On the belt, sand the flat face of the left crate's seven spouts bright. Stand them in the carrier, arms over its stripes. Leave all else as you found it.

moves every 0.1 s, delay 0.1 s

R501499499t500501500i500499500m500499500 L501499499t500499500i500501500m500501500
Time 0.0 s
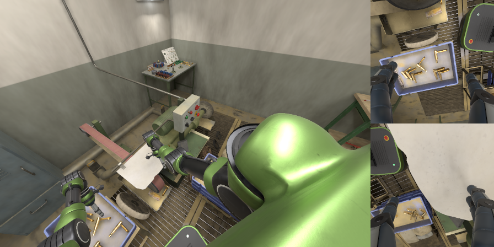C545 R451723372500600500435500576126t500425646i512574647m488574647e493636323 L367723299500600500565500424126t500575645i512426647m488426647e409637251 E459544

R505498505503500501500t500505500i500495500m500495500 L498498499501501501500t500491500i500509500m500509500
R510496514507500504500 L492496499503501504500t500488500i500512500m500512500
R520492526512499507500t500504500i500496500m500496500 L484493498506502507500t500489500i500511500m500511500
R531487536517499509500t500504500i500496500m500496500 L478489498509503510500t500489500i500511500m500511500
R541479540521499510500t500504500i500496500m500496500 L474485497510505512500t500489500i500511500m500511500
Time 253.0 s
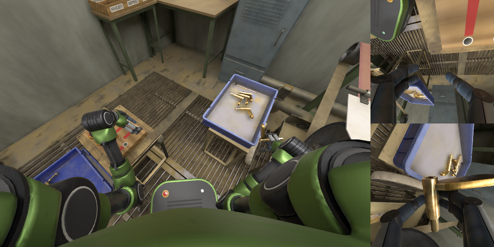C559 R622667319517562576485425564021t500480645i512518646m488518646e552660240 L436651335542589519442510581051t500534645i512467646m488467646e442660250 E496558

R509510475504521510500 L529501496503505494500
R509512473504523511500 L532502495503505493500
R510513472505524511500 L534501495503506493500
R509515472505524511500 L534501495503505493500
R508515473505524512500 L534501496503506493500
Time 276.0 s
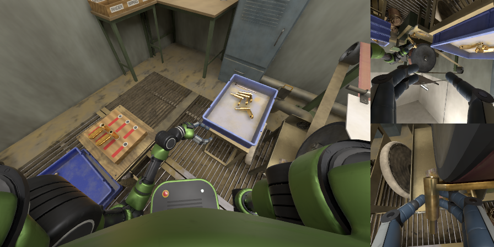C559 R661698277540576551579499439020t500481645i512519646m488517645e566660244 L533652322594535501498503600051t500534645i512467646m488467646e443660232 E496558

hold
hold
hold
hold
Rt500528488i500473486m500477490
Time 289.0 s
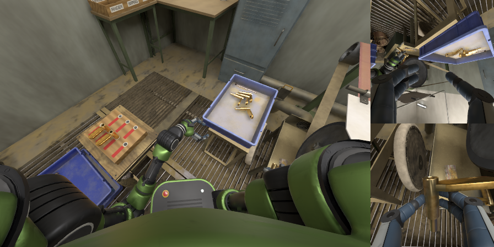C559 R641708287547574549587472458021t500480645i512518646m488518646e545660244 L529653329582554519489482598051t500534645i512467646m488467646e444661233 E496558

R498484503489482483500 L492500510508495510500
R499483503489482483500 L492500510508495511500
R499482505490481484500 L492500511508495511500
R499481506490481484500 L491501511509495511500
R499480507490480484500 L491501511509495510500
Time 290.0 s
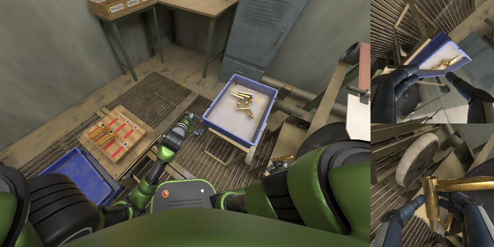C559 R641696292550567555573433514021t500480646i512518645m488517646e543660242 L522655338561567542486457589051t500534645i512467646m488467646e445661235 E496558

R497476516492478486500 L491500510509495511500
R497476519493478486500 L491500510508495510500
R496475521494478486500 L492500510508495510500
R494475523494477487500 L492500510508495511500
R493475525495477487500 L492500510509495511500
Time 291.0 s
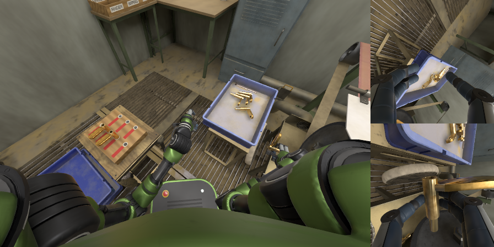C559 R636678311534562571524421557021t500480646i512518645m488517646e551660242 L516655347535569564491435575051t500534645i512467646m488467646e446661237 E496558

R482472540500475489500t500518493i500486495m500488496 L492498509508495510500
R480472542501475490500 L492499509509495511500
R477472543501475490500 L492498509509495511500
R474473545501475491500 L492498509509495511500
R471473546502474492500 L492499510508495511500
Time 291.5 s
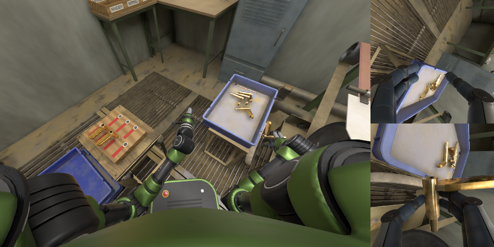C559 R629668327518559579493420560021t500480646i512518645m488518646e557661245 L513655351521565573497426567051t500534645i512467646m488467646e447661238 E496558

R468473547502474492500 L492498510508496511500
R466474547503474493500 L492498510508496511500
R463475547503474493500 L492498509508496511500
R460476548503474494500 L492498509509495511500
R458477548503474494500 L492498509509495511500
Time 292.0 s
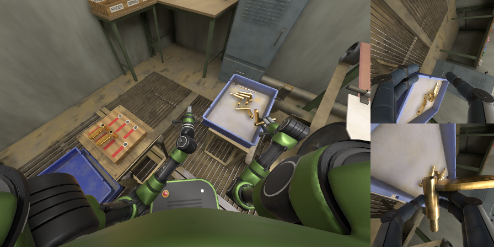C559 R616659346496556583466421552021t500480646i512518645m488518646e564660253 L509654355507559580504419559051t500534645i512467646m488467646e448661239 E496558

R455478548503474495500 L492497510509495511500
R453478547503474495500 L492497510508496511500
R451479546502474495500 L491497510508496511500
R449480546502475495500 L491497510508496511500
R446482545501475496500 L491497510508495511500
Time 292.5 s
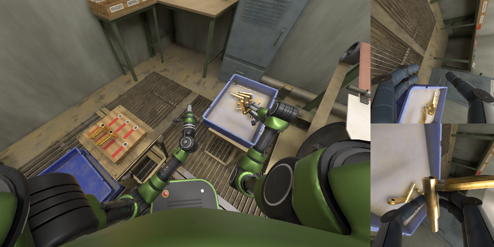C559 R598651364472555579445424534021t500480646i512518645m488518646e569658264 L506653360494550586513415550051t500534645i512467646m488467646e450661241 E496558

R444483545501475496500 L491497510508495511500
R442485543500475497500 L491497510508496511500
R440486542500476497500 L490496510508496511500
R439487541499476497500 L490496510508496511500
R437488540498476497500 L490496510508496511500
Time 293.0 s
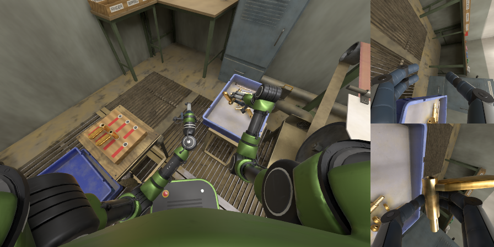C559 R576646381451557566433427514021t500480646i512518645m488518646e570653280 L503652364482539590523412542051t500534645i512467646m488467646e451660242 E496558

R435490538497477496500 L490496510508496511500
R434492536496477496500 L490496511508495511500
R432494534496478496500 L490496511508495511500
R431495532495478496500 L489496511508495511500
R430497529493479495500 L489496511508496511500
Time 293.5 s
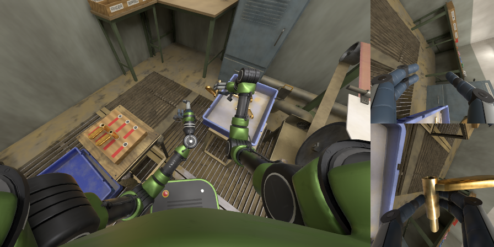C559 R551644396436563545428430496021t500480646i512518645m488518646e565645296 L499650368472526592534413535051t500534645i512467646m488467646e453660244 E496558

R429499525492479494500t500518492i500487495 L488496511508496511500
R428502521491479493500 L490496510507497510500
R428505517490480492500 L491496509506497509500
R430507512489480491500
R432509507487481490500
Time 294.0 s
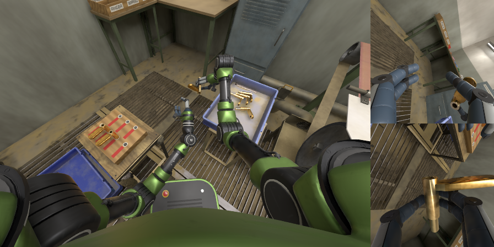C559 R524646405433572518426435483021t500480645i512518645m488518646e554632312 L495649372464513593544415529051t500534645i512467646m488467646e454660247 E496558

R436511500487481489500
R441513495486482487500
R448514488486482486500
R455514483486483485500
R465512480487486487500
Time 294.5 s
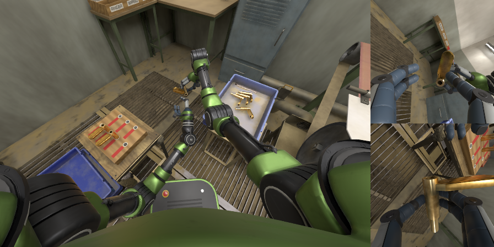C559 R501652404445583488421444475021t500480645i512518646m488518646e539615323 L494649373464511592546416528051t500534645i512467646m488467646e455660247 E496558

R474509480490489489500
R485504486493492492500
R493501491
hold
R500498498
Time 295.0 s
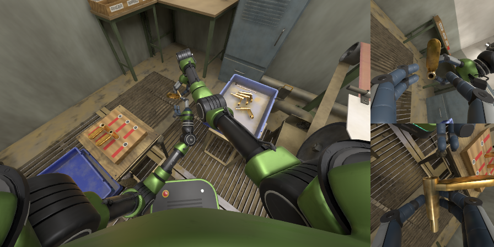C559 R493655398458586472418451471021t500480645i512519646m488518646e530604326 L495649373464511592546416528051t500534645i512467646m488467646e455660247 E496558

hold
hold
hold
hold
hold
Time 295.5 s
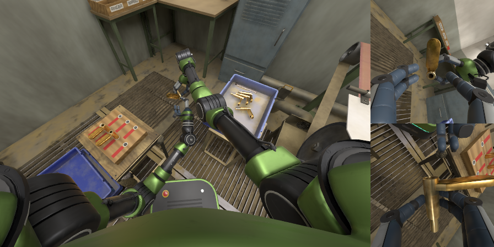C559 R493655398458586472418451470021t500480645i512519646m488518646e529603326 L495649373464511592546416528051t500534645i512467646m488467646e455660247 E496558

hold
L501498499
hold
hold
L500499499
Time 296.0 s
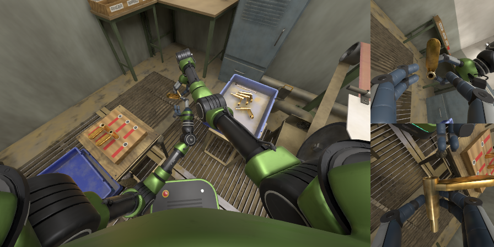C559 R493655398458586472418451470021t500480645i512519646m488518646e529603326 L495649373464511592546416528051t500534645i512467646m488467646e455660247 E496558

hold
hold
hold
hold
hold
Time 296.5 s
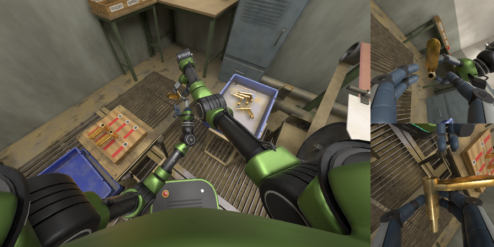C559 R493656398458586472418451470021t500480645i512519646m488518646e529604326 L495649373464511592546416528051t500534645i512467646m488467646e455660247 E496558

hold
hold
hold
hold
hold
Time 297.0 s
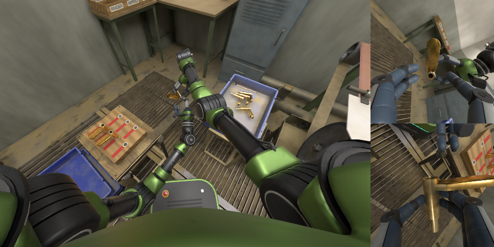C559 R493656398458586472418451470021t500480645i512519646m488518646e529604326 L495649373464511592546416528051t500534645i512467646m488467646e455660247 E496558

hold
hold
hold
hold
hold
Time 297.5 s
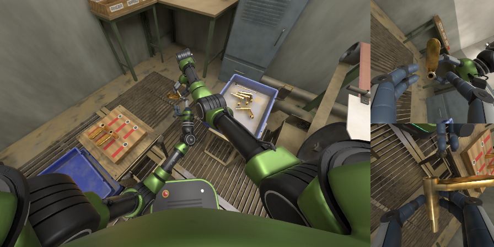C559 R493656398458586472418451470021t500480645i512519646m488518646e529604326 L495649373464511592546416528051t500534645i512467646m488467646e455660247 E496558

hold
hold
L497501507501500500500
Rt500517494m500486495 L494504515502500500500
L491505523503500500500
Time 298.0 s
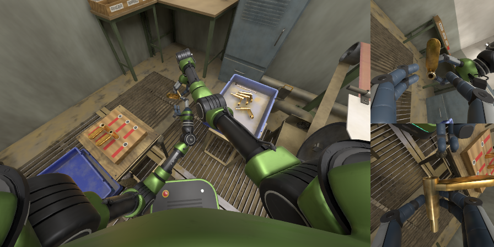C559 R493655398458586472418451470021t500480645i512519646m488518646e529604326 L494649374464511593546416528051t500534645i512467646m488467646e455660247 E496558

L489506528
L489504528
L489503526
L492501520
L494501514
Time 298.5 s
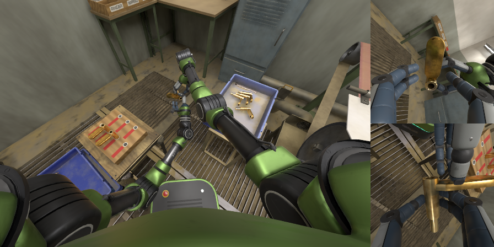C559 R493656398458586472418451470021t500480645i512519646m488518646e529604326 L490651384464509593546415526051t500534645i512467646m488467646e457659253 E496558

hold
hold
hold
hold
Lt500497500i500504500m500504500
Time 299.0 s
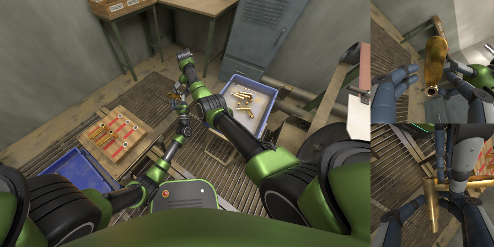C559 R493655398458586472418451470021t500480645i512519646m488518646e529604326 L489651387464509593546415526051t500534645i512467646m488467646e458658256 E496558

Lt500496500
Li500504500m500505500
Lt500496500i500504500m500505500
Lt500496500i500504500m500505500
Lt500496500i500504500m500505500
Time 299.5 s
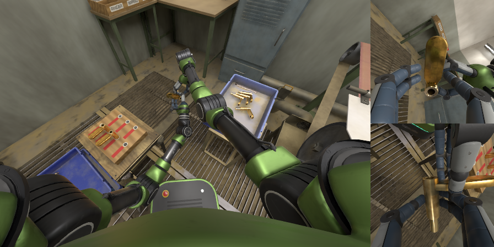C559 R493656398458586472418451470021t500480645i512519646m488518646e529604326 L489651387464509593546415526040t500530645i512472646m488473646e458658256 E496558

Lt500496500i500504500m500504500
Lt500496500i500504500m500504500
Lt500501500i500504500m500504500
Li500504500m500504500
Lt500494499i500503499m500504499
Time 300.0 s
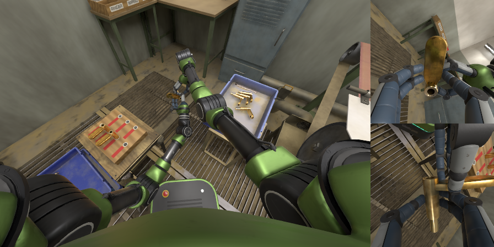C559 R493656398458586472418451470021t500480645i512519646m488518646e529604326 L489651387464509593546415526033t500527645i512477646m488478647e458658256 E496558

Lt500480493i500511496m500512496
Lt500469487i500520493m500520492
Lt500468485i500524491m500524490
Li500525490m500525489
hold
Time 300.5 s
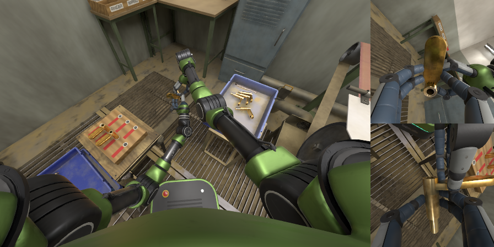C559 R493656398458586472418451470021t500480645i512519646m488518646e529604326 L489651387464509593546415526028t500523644i512478646m488479646e458658256 E496558

hold
hold
hold
hold
hold
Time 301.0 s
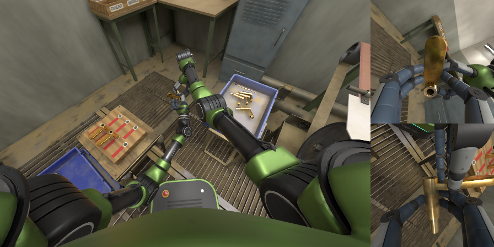C559 R493656398458586472418451470021t500480645i512519646m488518646e529604326 L489651387464509593545415526028t500523644i512478646m488479646e458658256 E496558

hold
hold
hold
hold
hold
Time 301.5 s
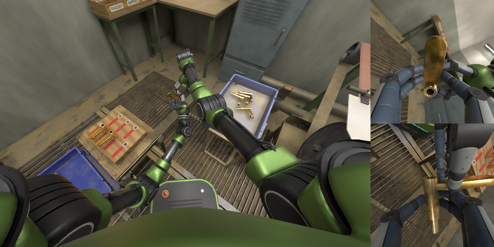C559 R493656398458586472418451470021t500480645i512519646m488518646e529604326 L489651387464509593545415526028t500523644i512478646m488479646e458658256 E496558

hold
hold
hold
hold
hold
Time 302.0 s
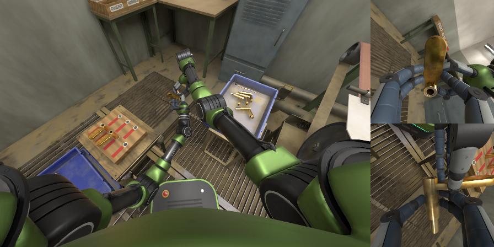C559 R493656398458586472418451470021t500480645i512519646m488518646e529604326 L489651387464509593545415526028t500523644i512478646m488479646e458658256 E496558

hold
hold
hold
hold
hold
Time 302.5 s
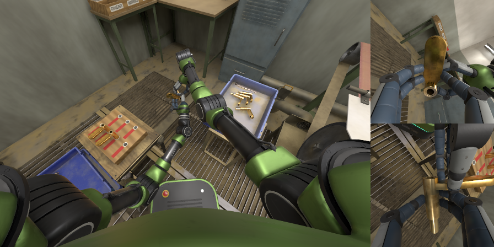C559 R493656398458586472418451470021t500480645i512519646m488518646e529604326 L489651387464509593545415526028t500523644i512478646m488479646e458658256 E496558

hold
hold
hold
hold
hold
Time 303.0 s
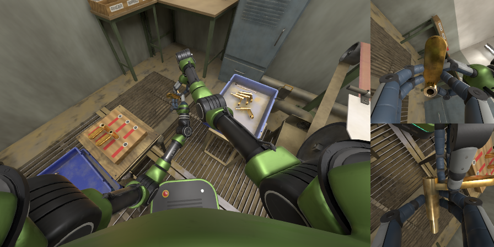C559 R493656398458586472418451470021t500480645i512519646m488518646e529604326 L489651387464509593545415526028t500523644i512478646m488479646e458658256 E496558

hold
R500498499t500509497i500493498m500493497 Lt500474489i500522491m500523490
Rt500501500i500499500m500499500 Lt500477491i500520493m500521492
Rt500499500i500501500m500501500 Lt500479492i500519493m500519492
Rt500498500i500503500m500503500 Lt500480493i500518494m500518493
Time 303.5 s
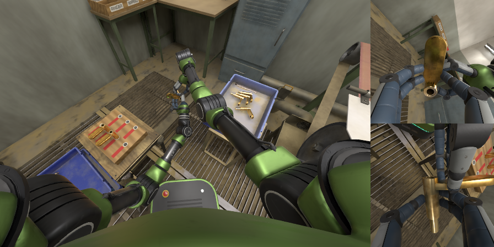C559 R493655398458586472418451470023t500479645i512520646m488519646e529604326 L489652387464509593545415526028t500523644i512478646m488479646e458658256 E496558

R501499498t500497500i500504500m500504500 Lt500481494i500517495
Rt500494500i500506500m500507500 Lt500482494i500516495m500517494
Rt500494500i500506500m500507500
hold
Lt500483494m500516494
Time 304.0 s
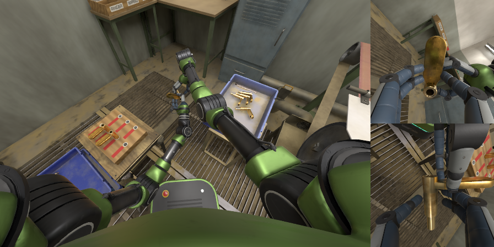C559 R493655398458586472418451470038t500471646i512526646m488526646e529604326 L489652387464509593546415526028t500523644i512477646m488478646e458658256 E496558

Li500516495
Lt500483495
Rt500501500
hold
hold
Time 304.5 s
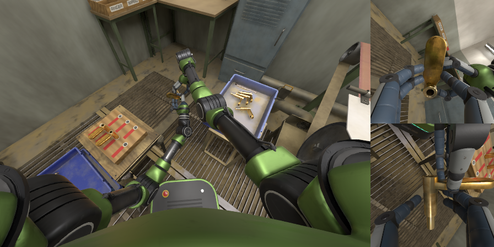C559 R493655398458586472418451470040t500471646i512528646m488528646e529604326 L489652387464509593546415526029t500524645i512477646m488478646e458658256 E496558

R503493501 L499500498
R509481505500501500500 L497504497
R515477509500505502500 L494509495
R521482512499512504500 L490513494
R523493513498519506500 L486514492500498498500
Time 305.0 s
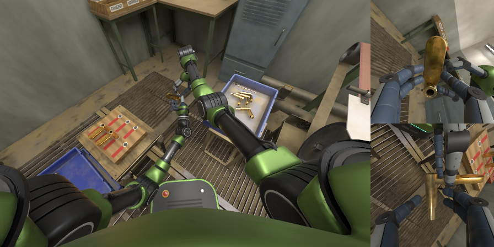C559 R496651400457586473418450473039t500471646i512528646m488528646e530602327 L488653386464509593546415526029t500524645i512477646m488478646e458658255 E496558

R524503513497523507500 L481511492500497497500
R522509512496525507500 L478506492499495495500
R522512511496525507500 L476501492499494494500
R521513511497526507500 L475497492499494494500
R521513510497526507500 L476495493499494494500
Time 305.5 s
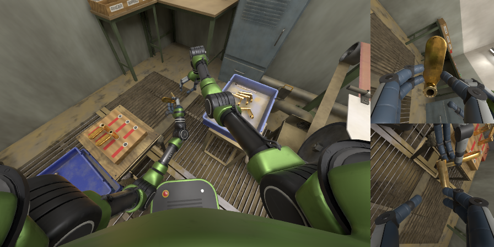C559 R504653405443581485418442500039t500471646i512528646m488528646e538603329 L481657383460513591540413530029t500524645i512477646m488478646e455659252 E496558

R522514510496526506500 L476495493499494494500
R522513511496526506500 L476494493498493494500
R523514511496526506500 L476494493498493494500
R523514510496526506500 L476493493498493493500
R524513510496526506500 L476493493498494493500
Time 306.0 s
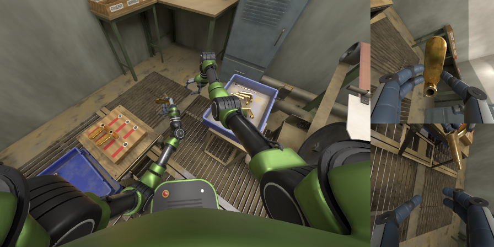C559 R512658410434575502429437530039t500471646i512528646m488528646e546607328 L471656381454519587530411535029t500524645i512477646m488478646e453660249 E496558

R524512509495526505500 L477493493498494493500
R525512509495526505500 L477493493498494494500
R524511509495526505500 L477493493498494494500
R525511509495526506500 L476493493498494493500
R525511508495526506500 L476493493498494493500
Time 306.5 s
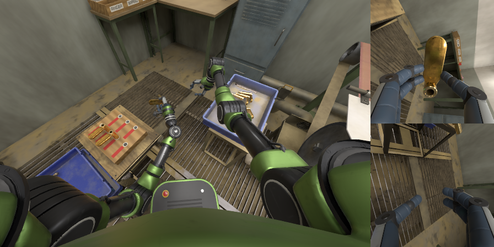C559 R521663415433571521448435556039t500471646i512528646m488528646e553612327 L462654379449526582519410540029t500524645i512477646m488478646e452660247 E496558

R527511508494526505500 L476493493497494493500
R527511507494526505500 L476493493497495493500
R527510507494526505500 L476493492497495493500
R526508507494525505500 L476494492497495493500
R527507507494525505500 L476494492497494494500
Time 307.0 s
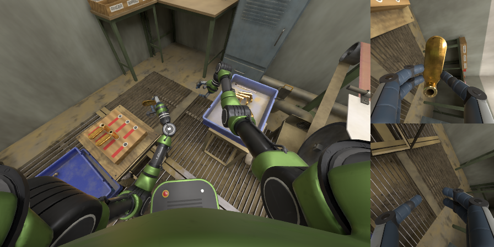C559 R531668419438569538476437574039t500471646i512528646m488528646e559616324 L453652376446535577507411545029t500524645i512477646m488478646e450660245 E496558

R527507506494525505500 L476494493497494494500
R527506506494526505500 L476494493497495494500m500515495
R527505506494526506500 L475493493498495493500
R526504506494526506500 L476494492498495493500
R527503506495526506500 L475494492498495493500
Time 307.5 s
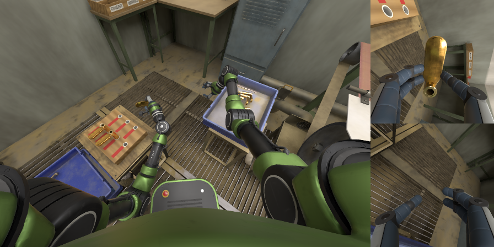C559 R542671422449569552507443582039t500471646i512528646m488528646e563620322 L443651374445543571496413549029t500523645i512477646m488478646e449660244 E496558

R526502506495526505500 L475495492497495493500
R526501505494526505500 L475494492497495493500
R524499505495524505500 L476495492497495494500
R522498504495522505500 L478494493498495495500
R518498503496518505500 L482495494498496496500
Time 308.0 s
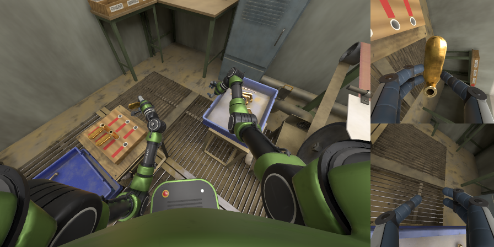C559 R552672425463570561538451579039t500471646i512528646m488528646e567623319 L434650371444551566485416552029t500523645i512477646m488478646e449660244 E496558

R514498502497514504500 L486495495499497497500
R509499501498510502500 L491496496
R505499500 L495497497500499499500
hold
L499498499
